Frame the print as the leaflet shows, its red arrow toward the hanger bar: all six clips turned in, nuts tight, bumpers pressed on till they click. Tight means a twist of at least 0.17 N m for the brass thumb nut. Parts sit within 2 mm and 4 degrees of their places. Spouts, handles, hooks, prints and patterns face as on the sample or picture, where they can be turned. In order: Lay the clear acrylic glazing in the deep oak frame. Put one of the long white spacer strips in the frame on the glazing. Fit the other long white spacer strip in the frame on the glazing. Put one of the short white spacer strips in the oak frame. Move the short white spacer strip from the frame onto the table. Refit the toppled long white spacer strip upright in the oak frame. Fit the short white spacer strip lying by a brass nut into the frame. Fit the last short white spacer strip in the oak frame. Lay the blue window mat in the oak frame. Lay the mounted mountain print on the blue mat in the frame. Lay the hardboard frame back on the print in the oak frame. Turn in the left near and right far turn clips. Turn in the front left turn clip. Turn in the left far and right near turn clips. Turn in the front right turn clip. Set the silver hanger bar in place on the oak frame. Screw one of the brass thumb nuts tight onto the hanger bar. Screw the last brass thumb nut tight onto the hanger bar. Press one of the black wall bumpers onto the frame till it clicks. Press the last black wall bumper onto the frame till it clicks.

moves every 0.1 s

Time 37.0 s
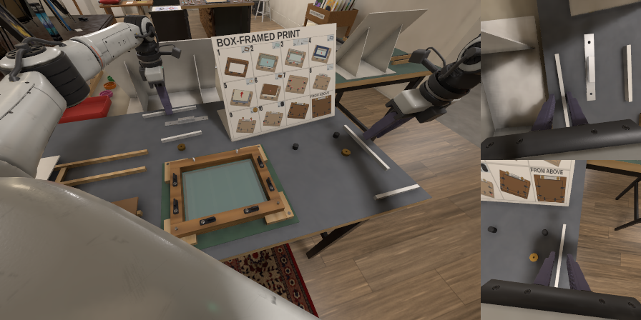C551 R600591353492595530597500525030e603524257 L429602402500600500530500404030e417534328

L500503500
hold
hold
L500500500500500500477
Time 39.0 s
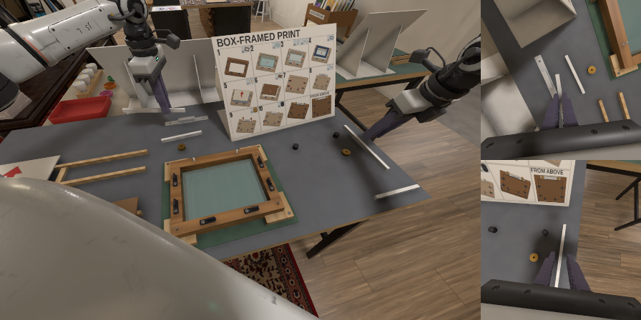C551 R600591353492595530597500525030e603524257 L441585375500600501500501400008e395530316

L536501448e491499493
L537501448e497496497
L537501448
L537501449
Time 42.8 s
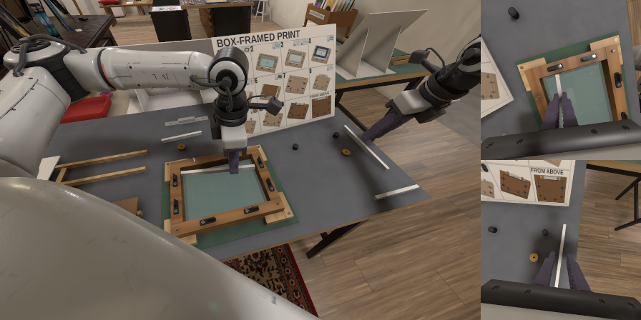C551 R600591353492595530597500525030e603524257 L495599327500600500514500401008e420532329

L498505511500487500500
L499504508501492500500
L499503504501497500508
L500501501500499500500
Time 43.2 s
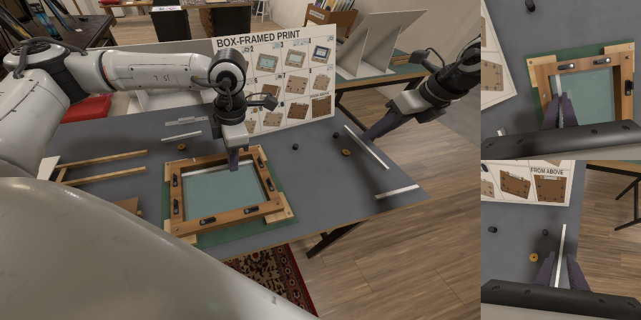C551 R600591353492595530597500525030e603524257 L494600330500600500524500403008e419533328

hold
hold
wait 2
L500495500
L500489500
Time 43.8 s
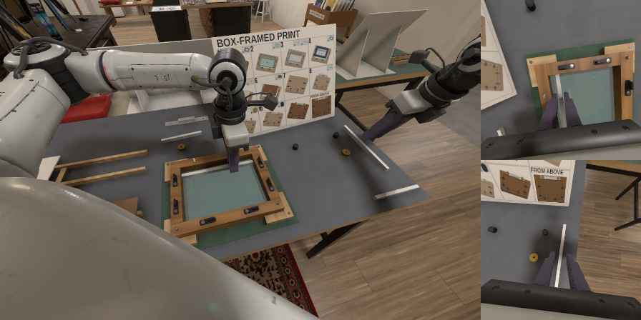C551 R600591353492595530597500525030e603524257 L494599330500600500525500403016e419533328

L500487500
L499488499
L496493496
L493498492
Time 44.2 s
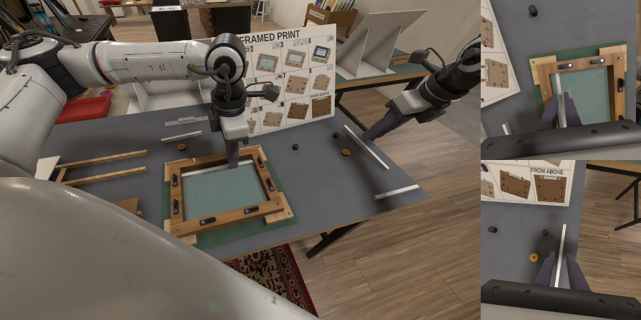C551 R600591353492595530597500525030e603524257 L493595329500600500525500403016e418531328

L488500485
L484501481
L485505482
L488509487e487501495
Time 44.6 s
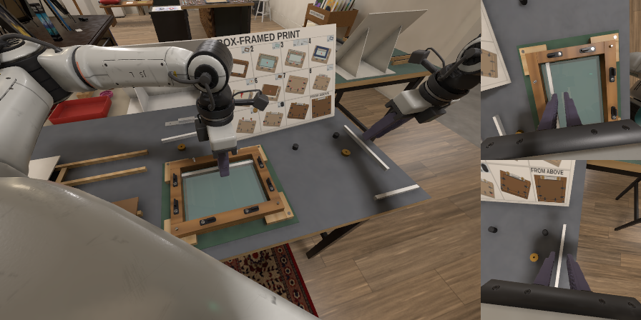C551 R600591353492595530597500525030e603524257 L488595322500600501525500403016e413532326

L493512496e492501497
L496512504
L497508509
L497502512
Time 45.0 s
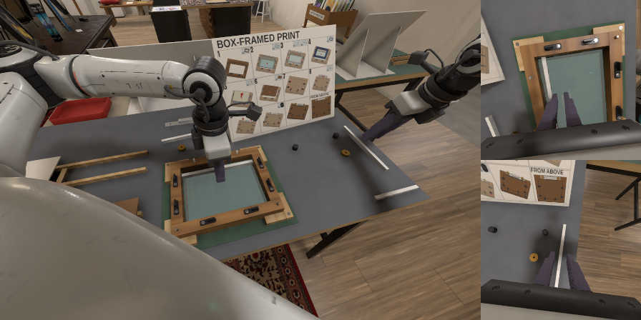C551 R600592353492595530597500525030e603524257 L485600323500600500525500403016e410533325

L497500510
L498500507
L499500504
hold
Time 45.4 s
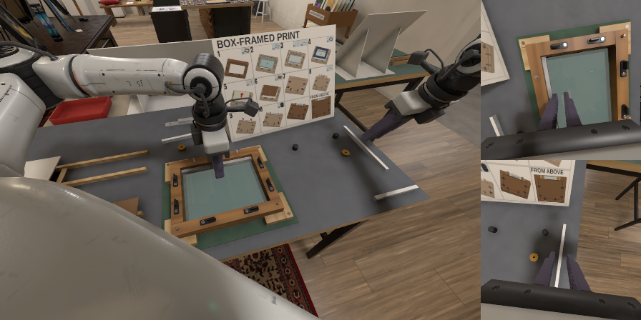C551 R600592353492595530597500525030e603524258 L484600325500600500524500403015e409533325

hold
R500503500 L500497502
R500507500 L500494502
R500514500 L500489501
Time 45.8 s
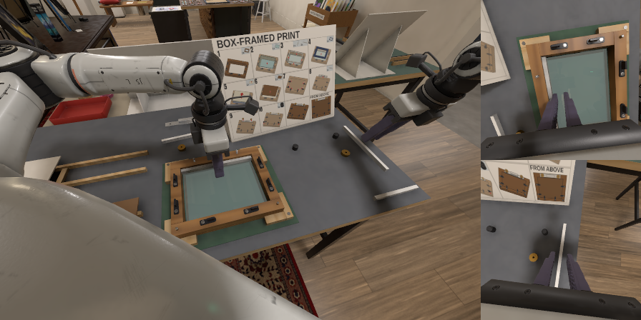C551 R600594353492595530597500525030e604525257 L484599325500600499525499403015e409533324

R500518500 L500485500
R500519500 L501484500
R500517500 L501484499
R500513500 L501484498
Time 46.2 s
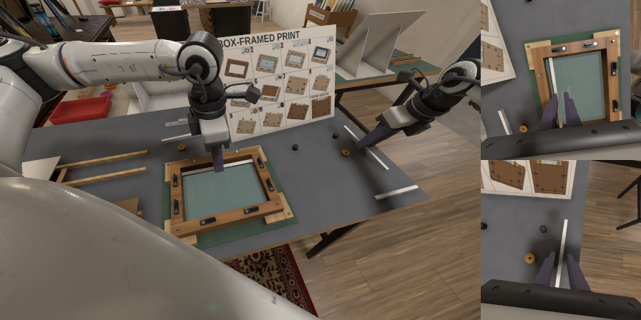C551 R600602353492595530597500525030e604529258 L484592325500600500525500403016e409531324

R501507500 L499484499
L495486504
L489489512500500500514
L478494525500499500500
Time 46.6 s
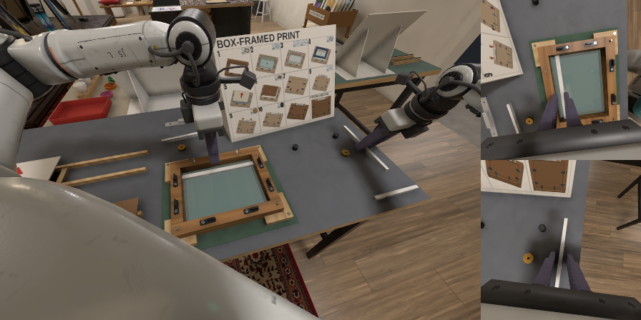C551 R600603353492595530597500525030e604530258 L481586329500600500525500403016e408529324

L468498537500498500500
L463500543500498500500
L461500545500498500500
L460500546500498500500e485500489
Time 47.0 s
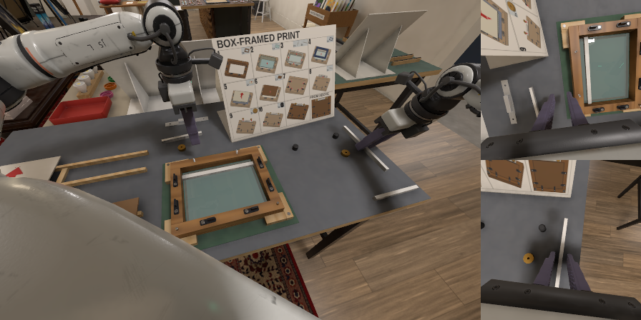C551 R600603353492595530597500525030e604530258 L464586348500600499528499404030e398530318

L461500545501498500500e490497492
L466502540501498500500
L472504533501498501500
L482509521
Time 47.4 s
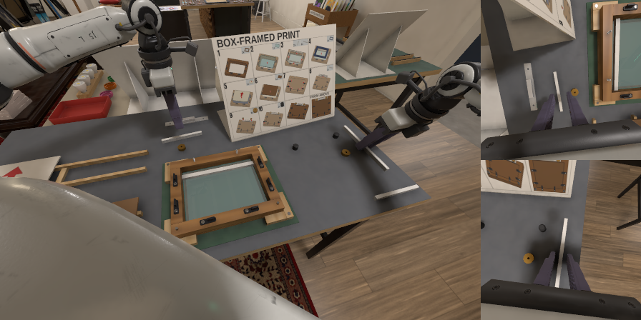C551 R600602353492595530597500525030e604529258 L450587364500600499531499405030e394530315

L493512510
L498510503
L500507501
L501504500
